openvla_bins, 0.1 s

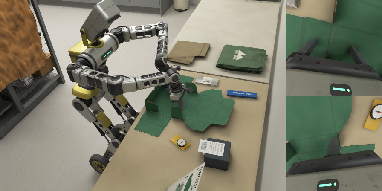R 213 65 1453, 30 79 54, -43 62 -66, 0. L 206 -40 1691, 47 79 39, -47 60 -65, 107. Base. Camera 1889, -10 -76 -64

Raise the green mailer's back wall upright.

119 124 130 126 130 126 0 128 128 128 128 128 128 249 128 128 128
